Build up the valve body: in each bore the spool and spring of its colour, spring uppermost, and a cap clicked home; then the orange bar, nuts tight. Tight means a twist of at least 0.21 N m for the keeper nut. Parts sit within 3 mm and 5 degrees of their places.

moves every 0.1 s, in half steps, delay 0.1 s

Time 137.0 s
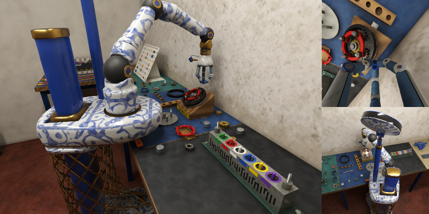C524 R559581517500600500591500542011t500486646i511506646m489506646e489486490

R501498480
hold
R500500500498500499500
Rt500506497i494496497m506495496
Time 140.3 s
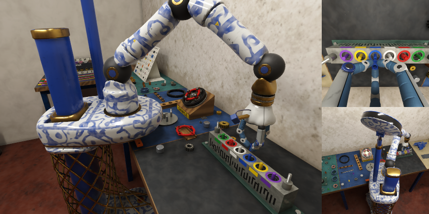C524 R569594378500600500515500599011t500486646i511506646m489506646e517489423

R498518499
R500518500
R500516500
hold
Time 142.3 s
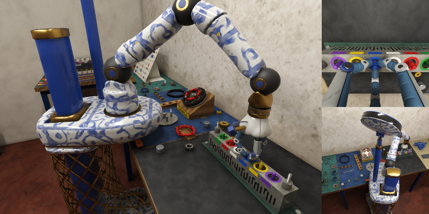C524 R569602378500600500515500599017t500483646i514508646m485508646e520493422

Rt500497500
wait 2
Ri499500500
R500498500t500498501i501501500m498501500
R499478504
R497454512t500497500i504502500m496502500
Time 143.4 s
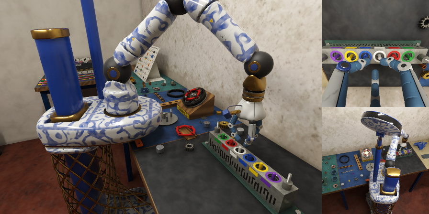C524 R565592388500600500515500599027t500478646i518510646m481510646e514485428

R461476620e449452567
R463482612499500502500m500501500
R470490593
R476494572
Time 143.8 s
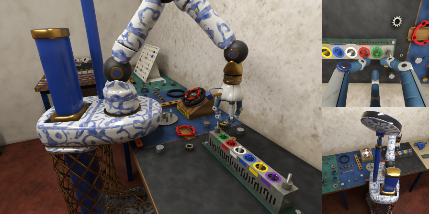C524 R557587414500600499515500599028t500478646i519511646m481511646e501473443

R484498550
R487500540
R483500553
R476502574500500500500
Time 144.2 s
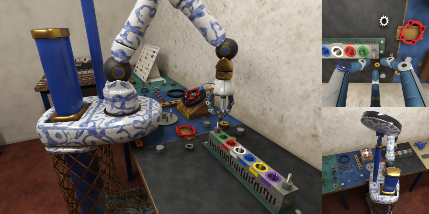C524 R554587425500600500516500599028t500478647i519511646m481511646e497471447

R473504584
R474506580
R479506561
R484506543
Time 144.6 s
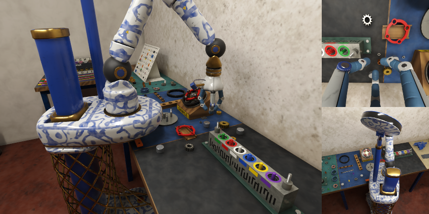C524 R548588441500600499516501599028t500478646i519511646m481511646e492469452

R484506543
R478508556
R461510583e475496531
R443514603e465494538
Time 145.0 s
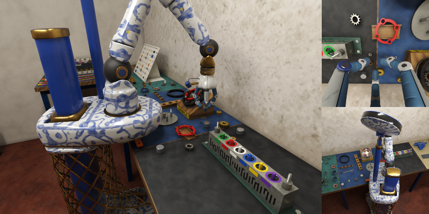C524 R543590453500600500516500599028t500478647i519511646m481511646e488468456

R432516612
R426516610
R422516609
R421516609
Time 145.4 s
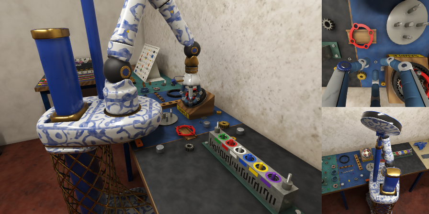C524 R528594477500600499516501599028t500478646i519511646m481511646e480467464

R421516607
R421518609
R421518609
R421518609e460516555
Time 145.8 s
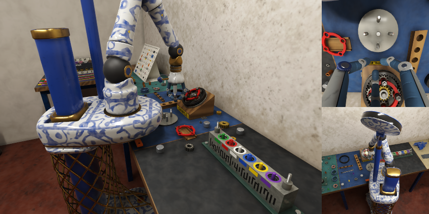C524 R512597499500600499516501599028t500478646i519511646m481511646e474469473

R415518605e456518554
R409518599
R401518589
R395518581
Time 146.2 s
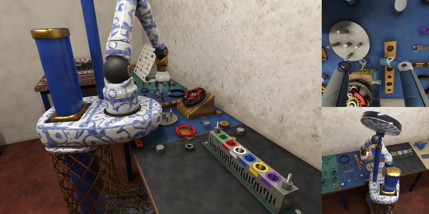C524 R493601520500600499515501599028t500478646i519511646m481511646e464473484

R388516575502500499500
R385516570
R384518568
R386518566
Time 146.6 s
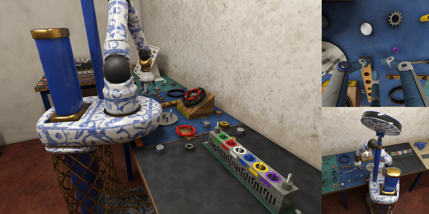C524 R469605536501600500516500599028t500478646i519511646m481511646e451477491

R385518566
R387516565e434536528
R399516558e448536525
R416514550e475530522
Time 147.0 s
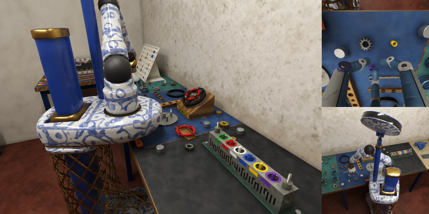C524 R446608549501600500516500599028t500478646i519511646m481511646e438485497

R441508536e495520519
R463504523
R481502509
hold
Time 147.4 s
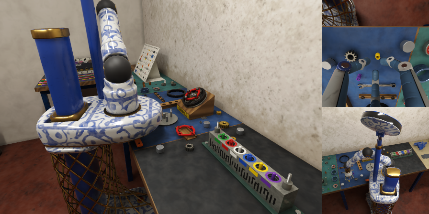C524 R436610554501600500516500599028t500478646i519511646m481511646e436488500

hold
hold
R500500500
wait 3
R501514502
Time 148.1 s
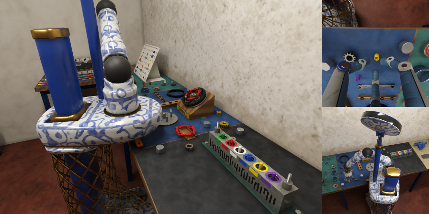C524 R436610555500600500515500599028t500478646i519511646m481511646e436488500

R500532506
R500542508
R500542506t500503500i499499500m502499500
R499534502t500503499i498499499m503498499
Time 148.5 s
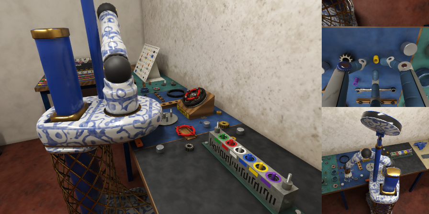C524 R436616556500600500515500599028t500478646i519511646m481511646e436493504

R500524500t500506498i493496497m507496497
R501512498t500501500i500501500m500499500
R501504498t500502499i498499499m503498499
Rt500498501i502501502m498501502
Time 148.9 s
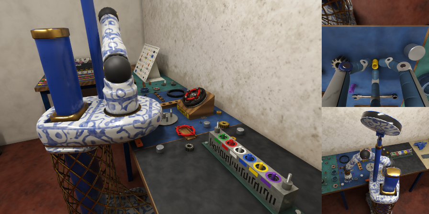C524 R436621556500600500515500599020t500482646i515509645m485509645e436495506

Rt500501500i500499500m501500500
Rt500503499i496497498m504498498
Rt500503501i498499501m503499501
Rt500503501m502499501
Ri500500502
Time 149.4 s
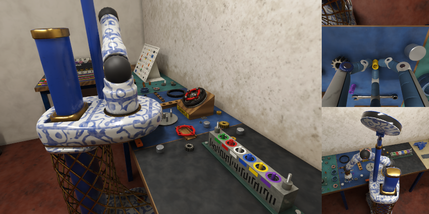C524 R436621556500600500515500599015t500484646i514508645m487508645e436495505

Rt500500501
Rt500503498i496498498m504497498
Rt500501500i498499500m501499500
Rt500503499i498499499m502499499
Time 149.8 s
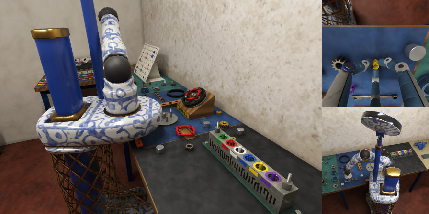C524 R436621556500600500515500599013t500486646i513508646m488507646e436495505

Rt500505498i494497497m506497497
Rt500508496i491495495m509495495
Rt500507497
hold
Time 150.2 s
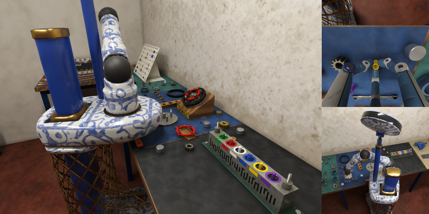C524 R436621556500600500515500599011t500487646i512507645m489507646e436495505

hold
R502474501
R505450497t500505497
R525438484
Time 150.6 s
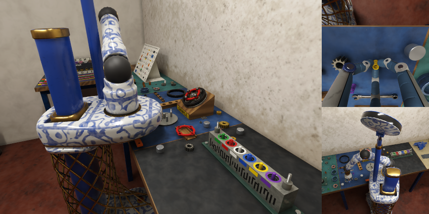C524 R437618556500600501515499599011t500488646i512507645m489507645e436492503

R550444470t500505498i493496497m507496497
R586456451
R612470433
R626476425
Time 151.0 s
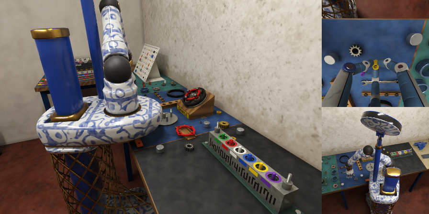C524 R450607548500600501515499599011t500487646i512507646m488507646e446481495

R629478423
R629478421e564470462
R629480423e561476461
R628478419498500499500e559478458
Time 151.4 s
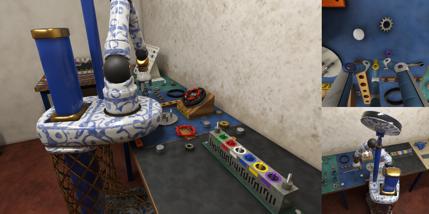C524 R476603532500600501515499599011t500487646i512507646m489507646e461474487

R625478414
R618478404
R608478395498500499500
R598478386
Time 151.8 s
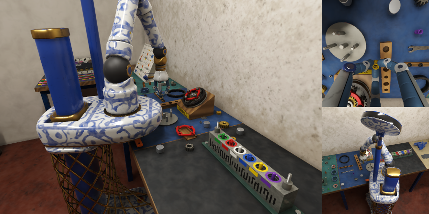C524 R502599513500600501515499599011t500487646i512507646m489507646e472469475

R591478380
R586478376
R586480376
R586480376e526496457
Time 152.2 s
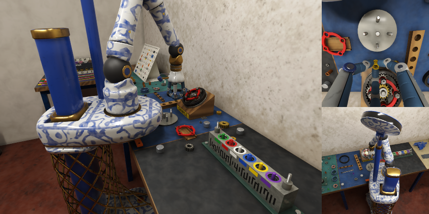C524 R520594487500600501515499599011t500487646i512507646m489507646e479466462

R586478374e527500462
R586478374498500499500e532504465
R582480375
R571482385
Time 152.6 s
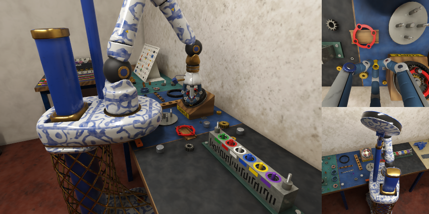C524 R538590461499600501515499599011t500487646i512507646m489507646e486467454

R555484399
R539488419
R526492441
R518494455
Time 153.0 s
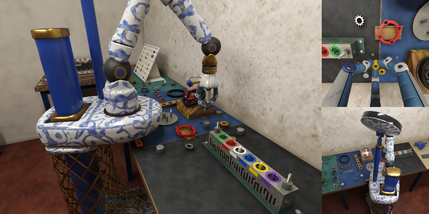C524 R548587441500600500515500599011t500487646i512507646m489507646e491468449

R515494459m508497496
R522492444
R526492426
R526492428
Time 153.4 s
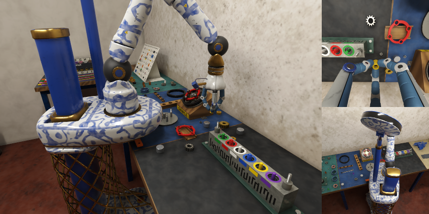C524 R551585433500600500515500599011t500487646i512507646m489507646e493469446

R519496445
R516498457e517510490
R516500455e521512491
R526502426e532518475
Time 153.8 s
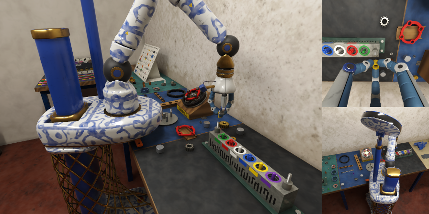C524 R556584419500600500515500599011t500487646i512507646m489507646e498471442

R537502396e545528458
R545504371e553540444
R548506362e555550436
R546506361501500498500e552556429
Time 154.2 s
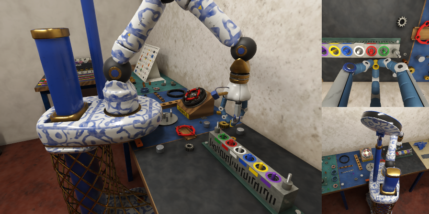C524 R564585396499600500515500599011t500487646i512507646m489507646e509479431

R544506369e549558428
R536518392
R528530421
R516536457
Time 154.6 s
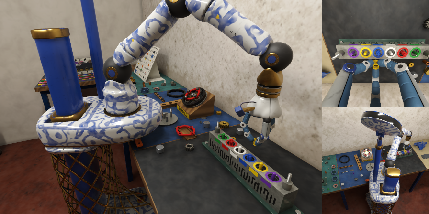C524 R572588371499600501515500599011t500487646i512507646m489507646e517491417

R507534483
R502522499
hold
hold
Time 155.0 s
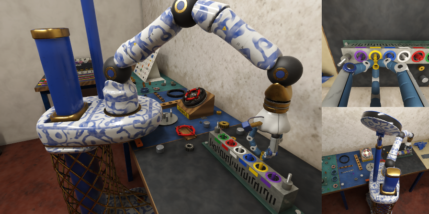C524 R573593368500600500515500599011t500487646i512507646m489507646e519494415

R500498500
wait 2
R499510498
R497520495
R497524495
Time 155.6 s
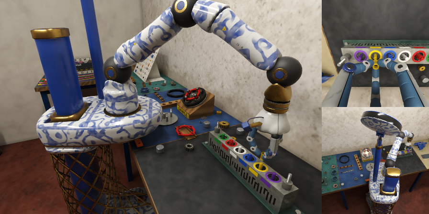C524 R573595367500600500515500599011t500487646i512507646m489507646e520495415

R496522499
R498514499
hold
hold
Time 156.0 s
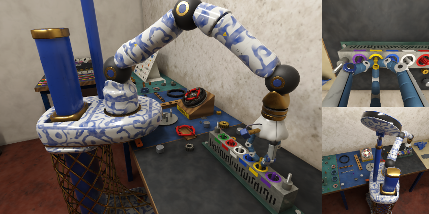C524 R573598367500600500515500599011t500487646i512507646m489507646e520496414

hold
R499510502m507496496
R499518502
R500520500
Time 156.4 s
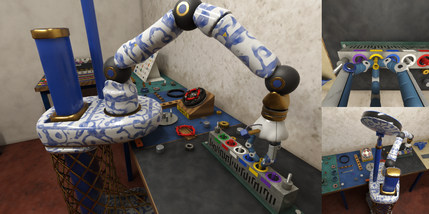C524 R573599367500600500515500599011t500487646i512507646m489507646e520497414

R500516500t500504498i494497497m505497497
Rt500501499i498499499m502499499
R500502500t500499500i501500500m500501500
Ri501501500m499501500
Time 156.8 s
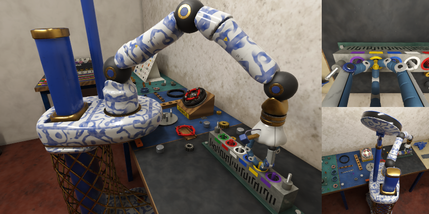C524 R573602367500600500515500599012t500487646i513508646m488507646e521498413

Rt500498500i502501500m498501500
Rt500497500i502501500m498501500
Rt500496500i502501500m498501500
hold
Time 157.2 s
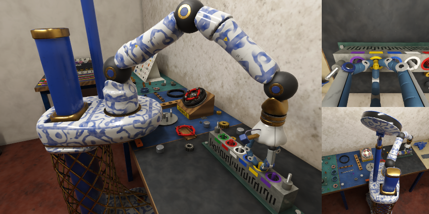C524 R573602367500600500515500599016t500485646i515509646m486509646e521498413

hold
hold
hold
R499476504t500499500i502501500m499500500
R495454511t500497500i503502500m498501500
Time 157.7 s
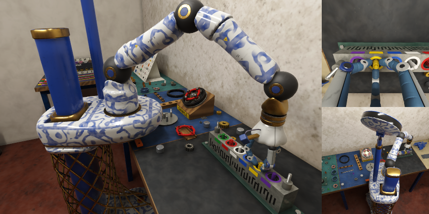C524 R573602367500600500515500599019t500483646i516509646m485509646e521498413

R486446536t500496500m496502500
R476452566i502501500e474448551
R464462602t500498501
R455472627m498501501
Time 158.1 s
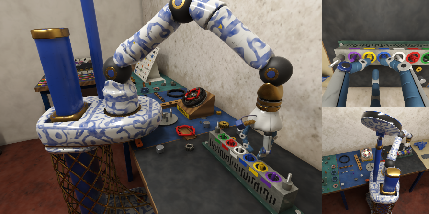C524 R570593374501600500515500599026t500479646i518511646m483511646e517490419

R451478636
R451480636
R456484623
R461488603
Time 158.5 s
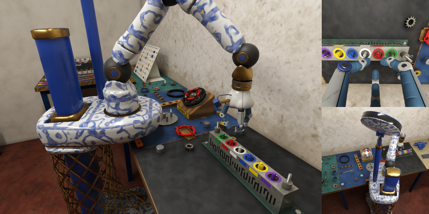C524 R560588404501600500515500599028t500478647i519511646m481512647e502474437

R471494577
R478498556t500499500
R485500546e487492524
R486500544
